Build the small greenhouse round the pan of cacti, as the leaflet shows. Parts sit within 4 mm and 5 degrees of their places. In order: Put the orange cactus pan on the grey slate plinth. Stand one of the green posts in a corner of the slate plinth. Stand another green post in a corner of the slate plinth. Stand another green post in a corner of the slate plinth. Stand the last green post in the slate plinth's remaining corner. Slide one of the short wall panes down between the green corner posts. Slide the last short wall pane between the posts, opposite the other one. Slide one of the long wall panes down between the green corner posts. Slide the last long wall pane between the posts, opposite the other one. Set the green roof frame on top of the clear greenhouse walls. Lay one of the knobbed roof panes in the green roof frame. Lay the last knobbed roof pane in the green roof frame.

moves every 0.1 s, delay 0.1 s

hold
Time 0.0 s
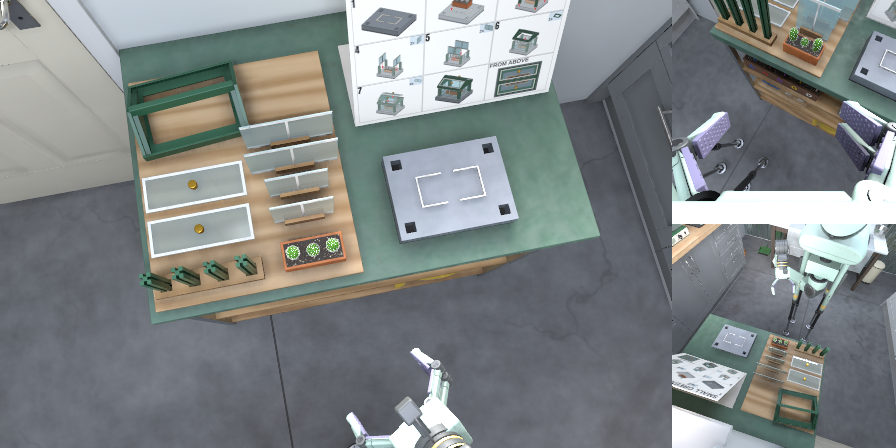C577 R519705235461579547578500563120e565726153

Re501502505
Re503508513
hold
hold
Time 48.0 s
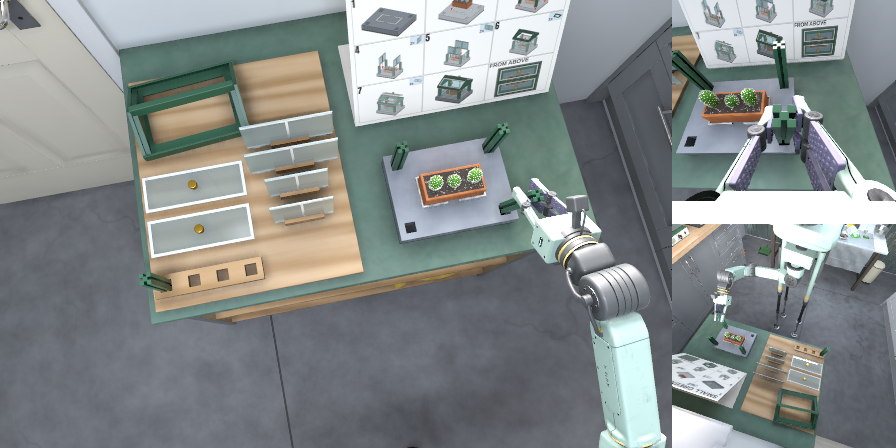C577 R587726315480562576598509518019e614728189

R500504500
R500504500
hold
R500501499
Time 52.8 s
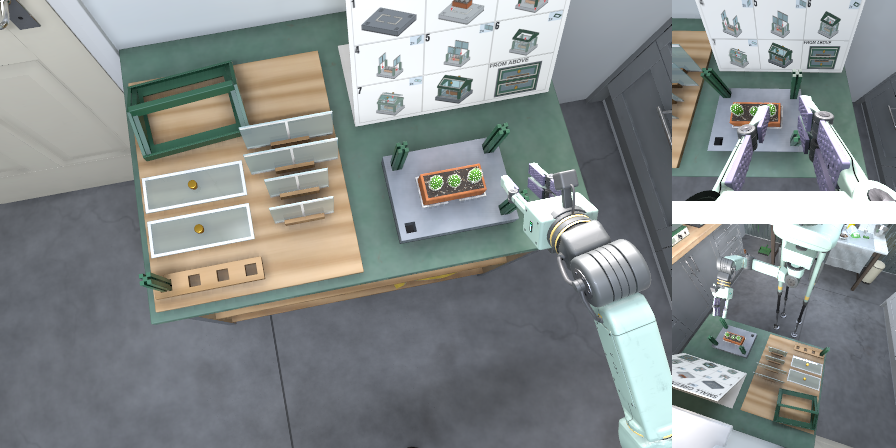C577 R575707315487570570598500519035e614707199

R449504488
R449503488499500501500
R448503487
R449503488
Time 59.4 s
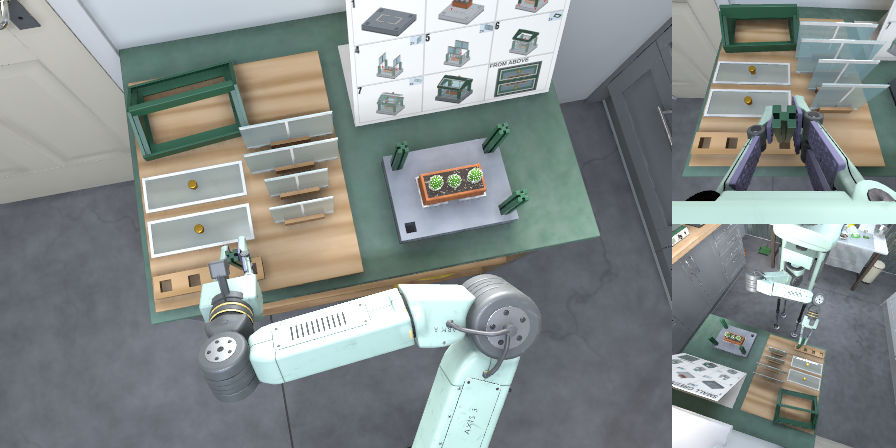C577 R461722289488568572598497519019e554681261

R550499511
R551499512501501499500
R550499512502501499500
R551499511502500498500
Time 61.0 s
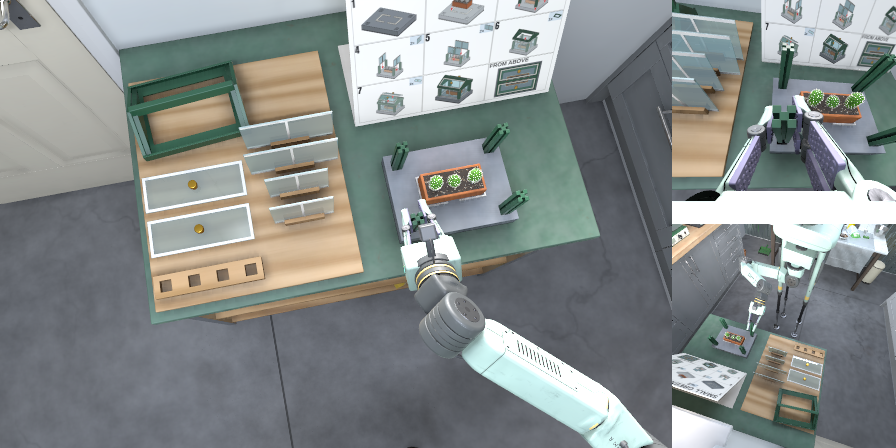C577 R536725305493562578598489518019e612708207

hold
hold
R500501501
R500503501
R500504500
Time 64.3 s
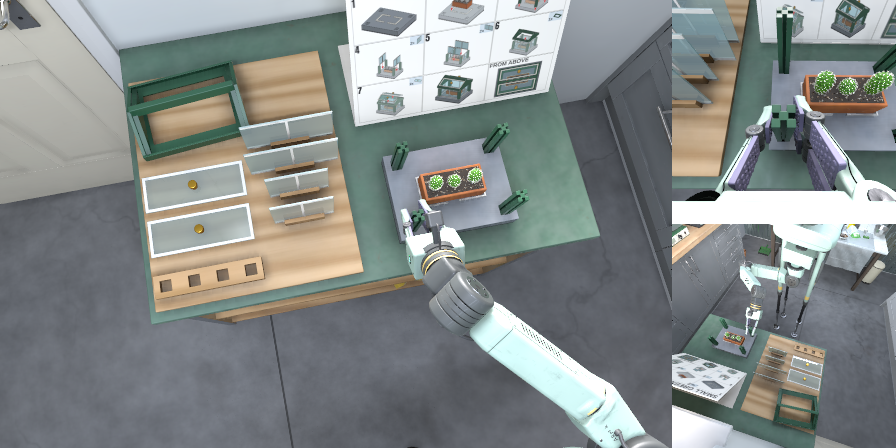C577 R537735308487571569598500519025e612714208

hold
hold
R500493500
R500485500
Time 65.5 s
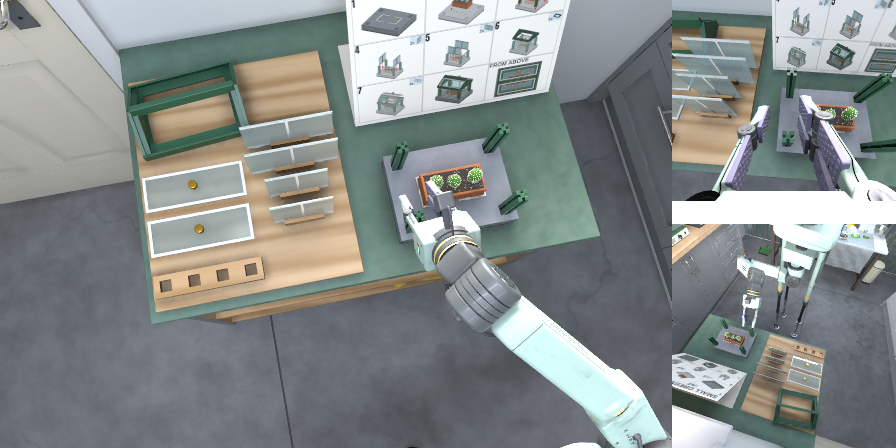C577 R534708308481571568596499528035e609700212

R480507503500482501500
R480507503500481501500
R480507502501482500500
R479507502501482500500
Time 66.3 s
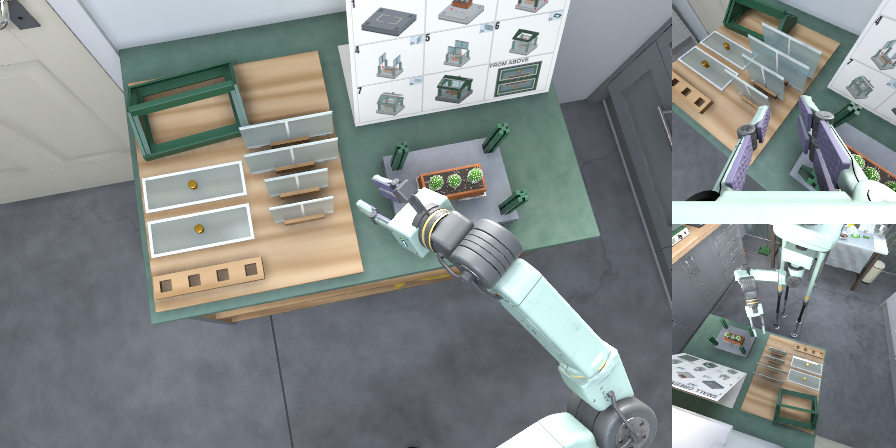C577 R517713311447570548567500574035e605713224

R480506502500482500500
R481506502500482501500
R481507502500482501500
R480507502500482500500
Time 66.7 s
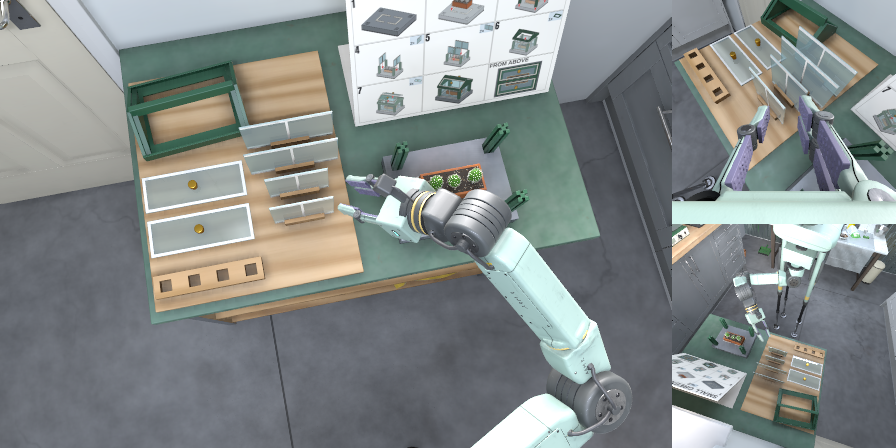C577 R508715312435569532544500590035e599718233

R480507502500482500500
R481507502500482501500
R481507501500482501500
R480506501500482500500
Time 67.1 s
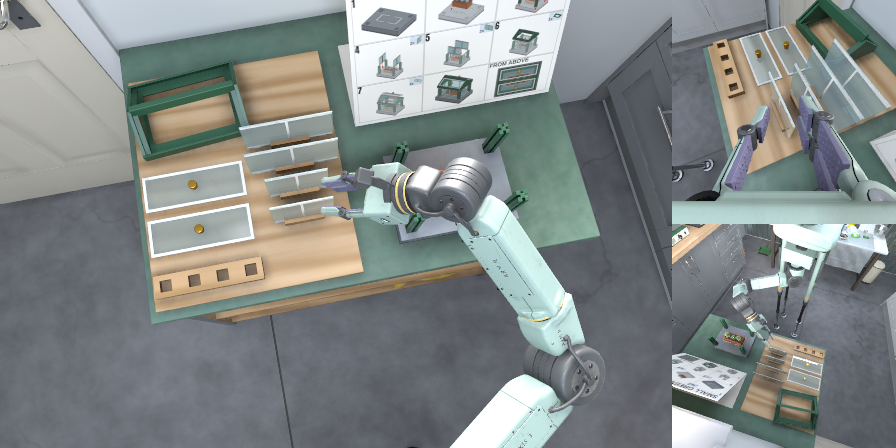C577 R499718313428568512517500598035e591721242

R480506502500482500500
R481506502500483501500
R486505501500487501500
R491503501500491500500
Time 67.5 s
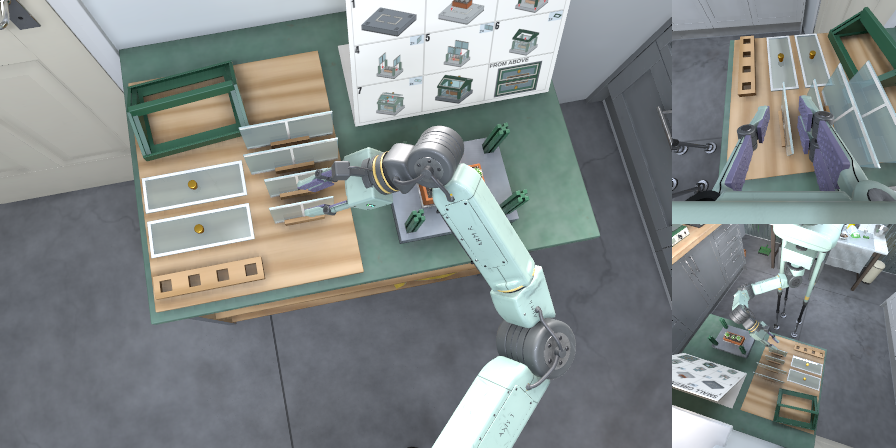C577 R491721313427568492490501600035e581721252

R496501501
hold
R500500500500500500500
hold
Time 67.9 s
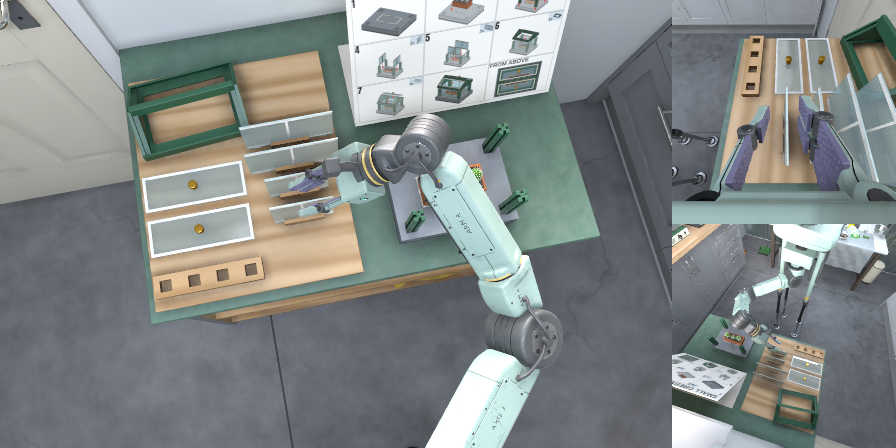C577 R488722314428568486482501598035e577721255

hold
R498503499500500500489
R494506499
R490512498
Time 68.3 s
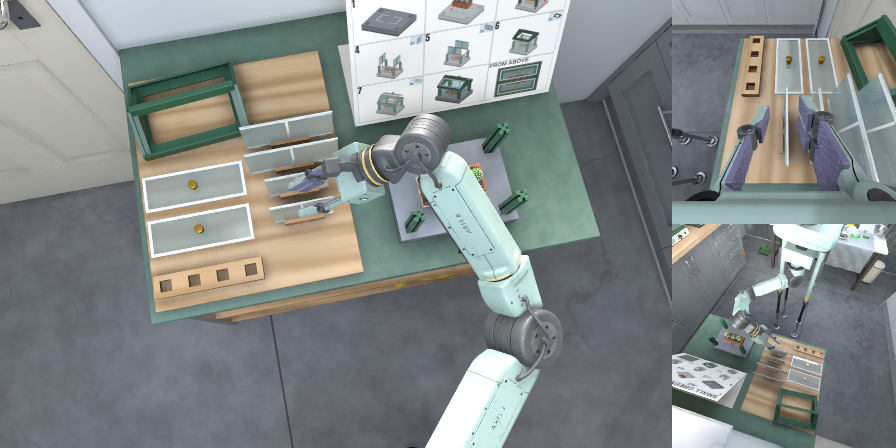C577 R488723313428568486482501598035e577721255

R488518498
R490522498
R495522499
R498518500
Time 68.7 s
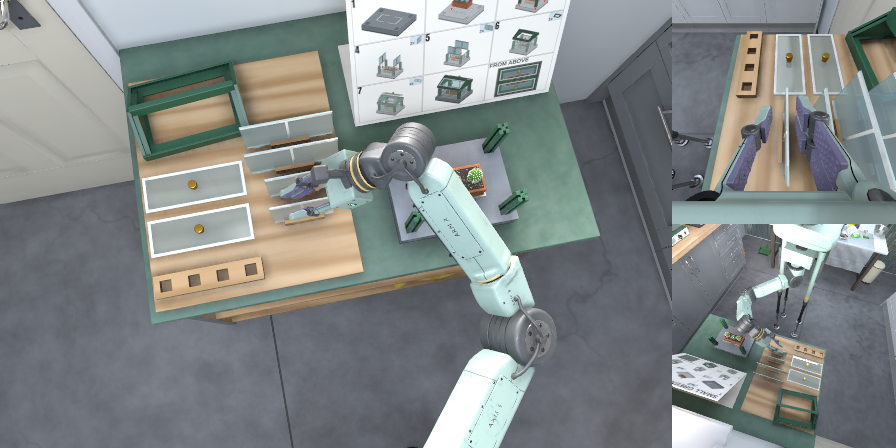C577 R483730313428568486482501598025e576725255

R500512500
hold
R500501500
hold
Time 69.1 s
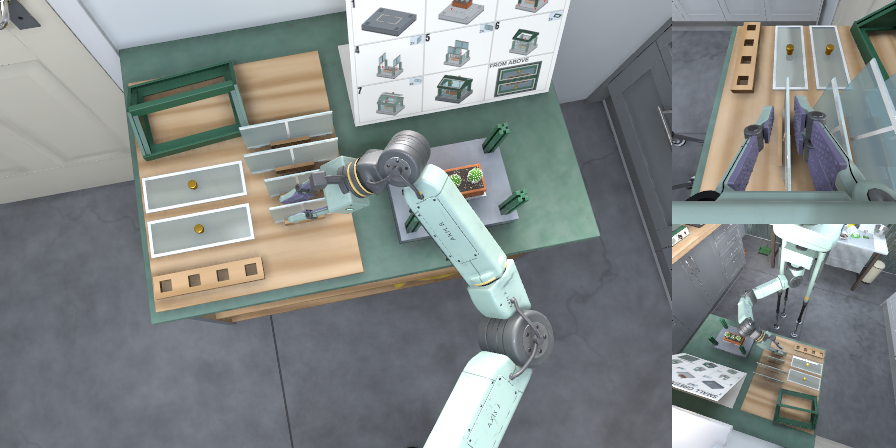C577 R483735313428568486482501598024e577729254

hold
hold
R500500500500500500476
hold
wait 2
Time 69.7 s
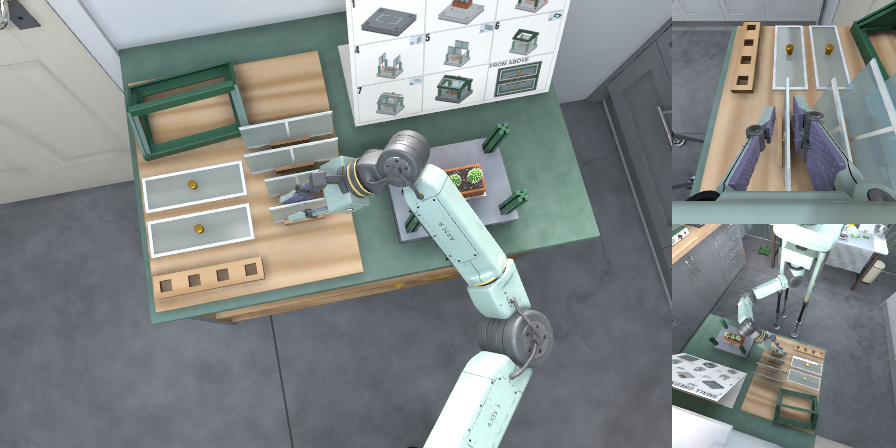C577 R483735313428568486482501598018e576729254

hold
hold
hold
hold
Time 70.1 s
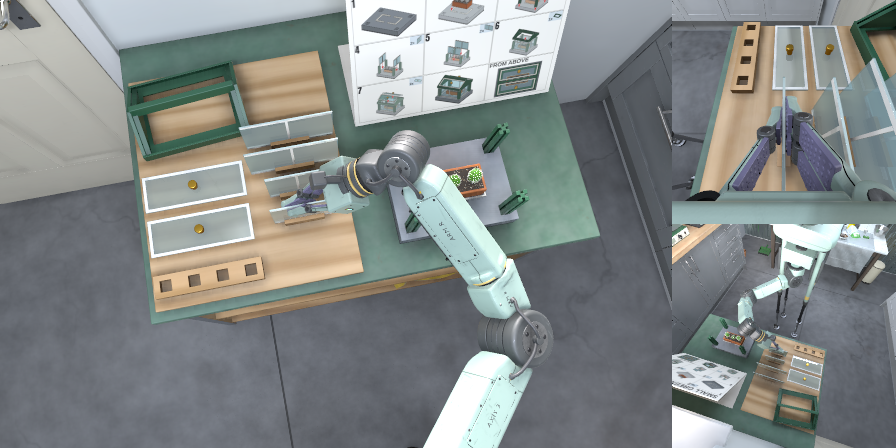C577 R483735313428568486482501598002e576729254

R500497500
R500492500
R502486500
R504481500500502500500
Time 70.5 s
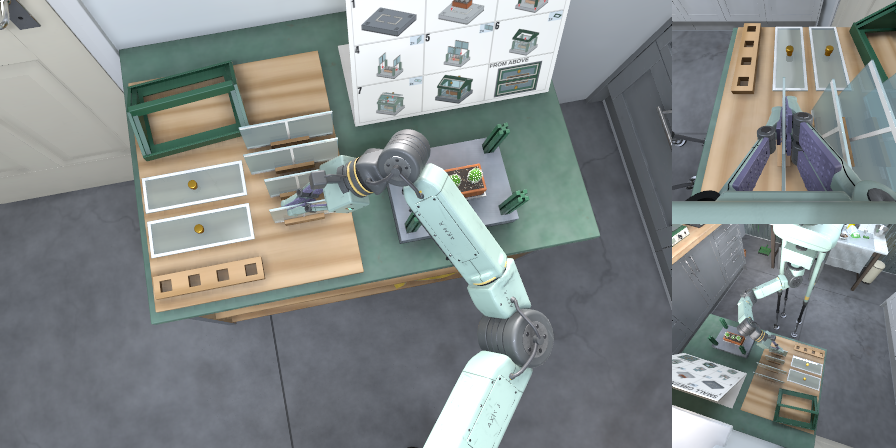C577 R483734313428568486482501598002e576728254

R509478502500505500500
R516477504500508500500
R524474506500511500500
R532472508500514500500
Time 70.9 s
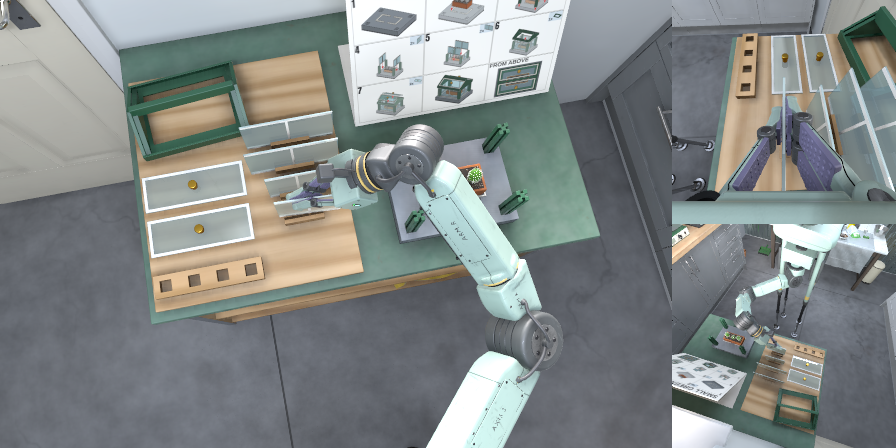C577 R487725314427568491489501599002e579723253

R536473509500516499500
R537475509500517499500
R536479509500517500500
R537481509500517500500
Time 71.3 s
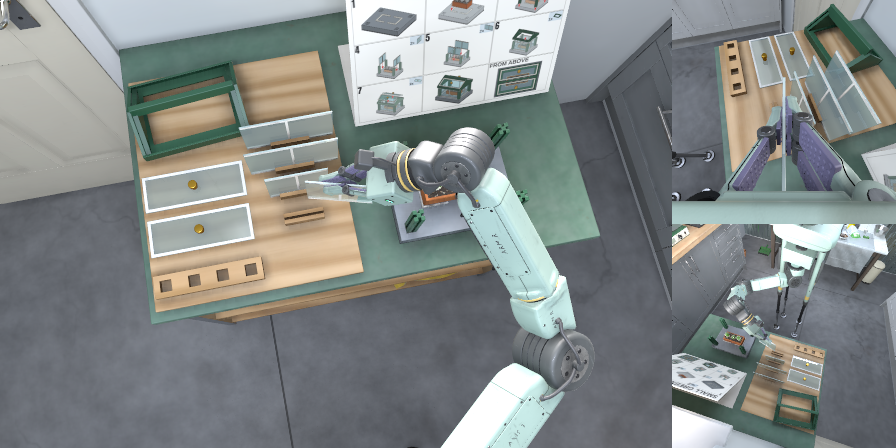C577 R502713317428569509512501599002e588716246

R537483509500518500500
R537486509500518499500
R536488509499517499500
R538488509499517499500
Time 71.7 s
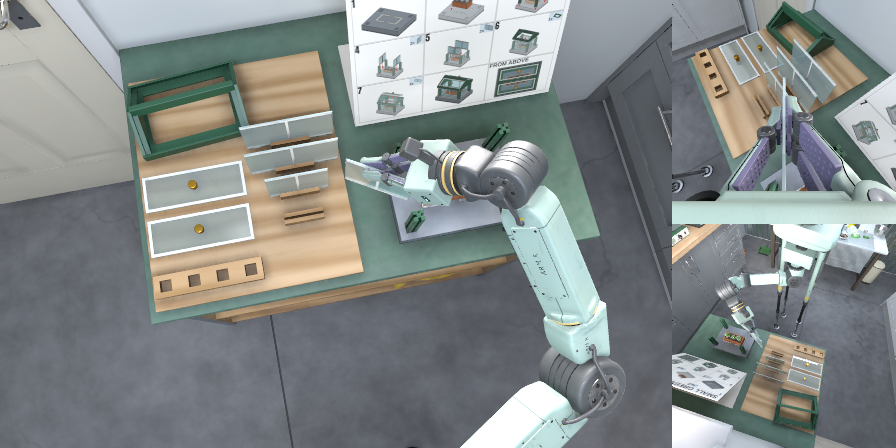C577 R519706321433569527538501592002e596712237

R538490509500517500500
R538491509500518499500
R537492509500518499500
R538493509500518499500
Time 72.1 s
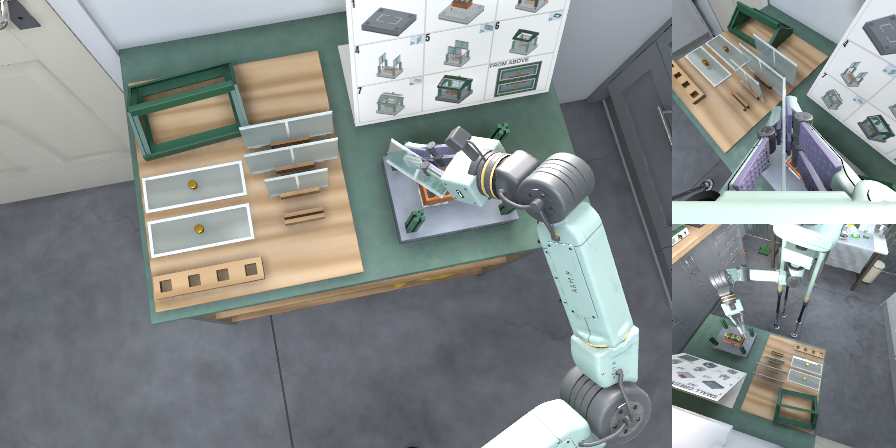C577 R535701325443570543561501579002e602707229

R539495509500517500500
R537496508500517500500
R537497508500518499500
R538498509500518499500
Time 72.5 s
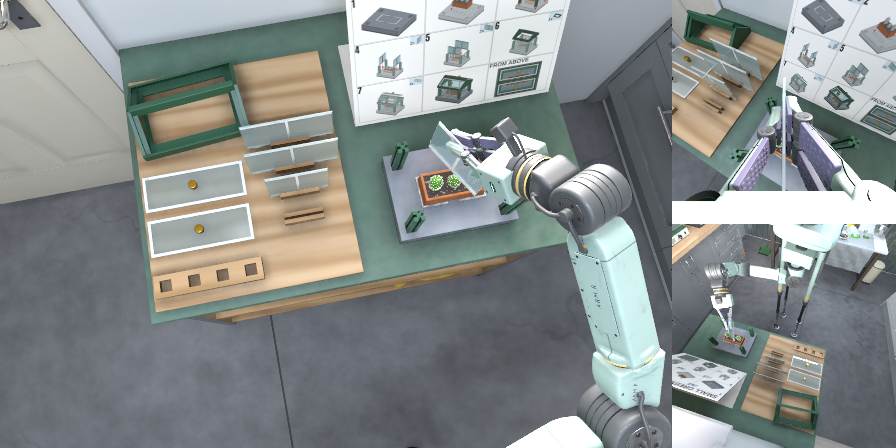C577 R552699328456570557580501560002e605704222

R537500509500517499500
R539501508500518499500e504497490
R536503507500517499500e503497492
R534506507500515500500
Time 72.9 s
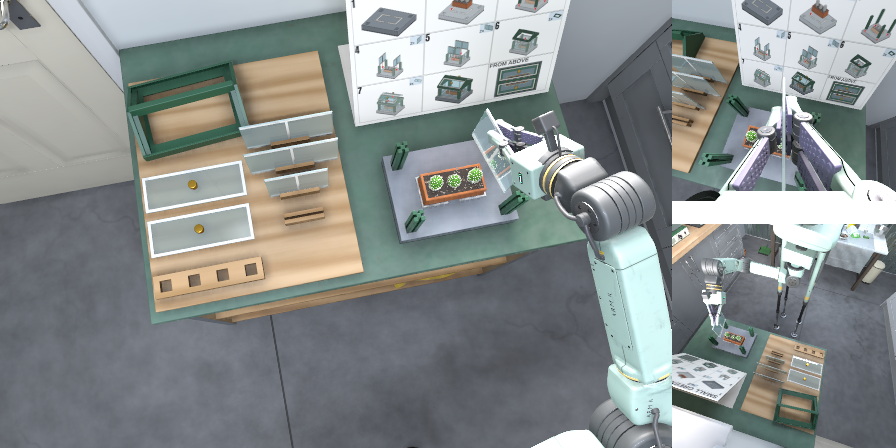C577 R569698332474570566593500537002e607701217

R525508506500511500500
R515509504500507499500
R507507502500504499500
R502503500
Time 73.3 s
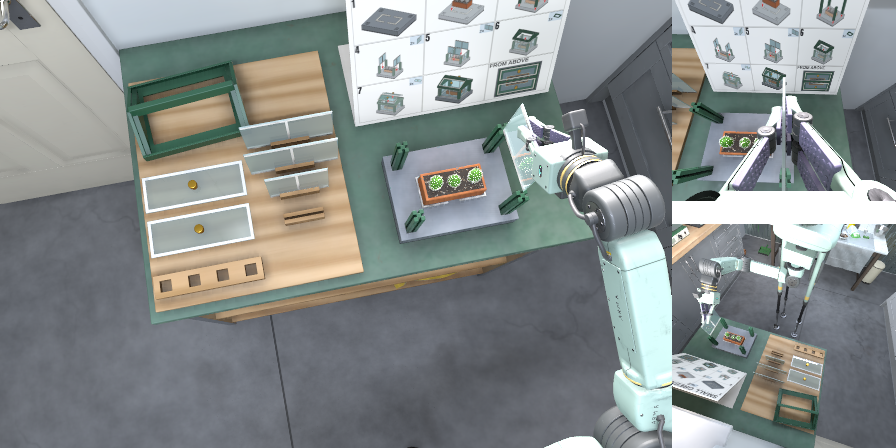C577 R580702334486571569598500520002e608700214

hold
hold
R500500500
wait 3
R500502500
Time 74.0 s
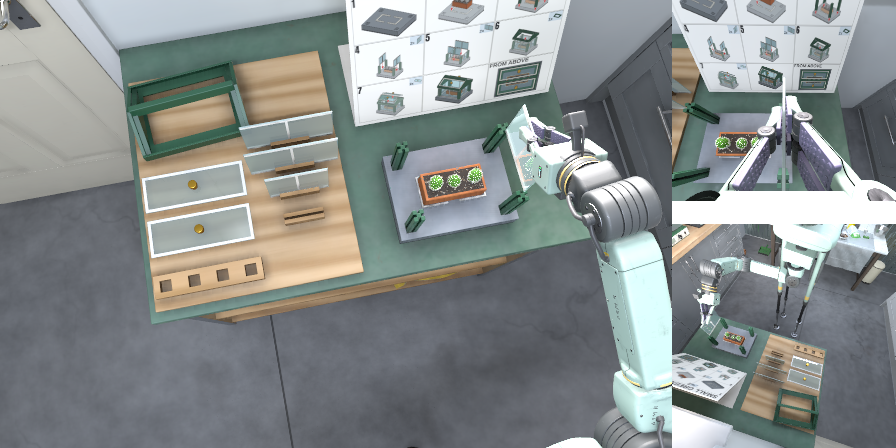C577 R581702334487571570598499519002e608700214

R500504500
R500504500
R500503501
R499502502
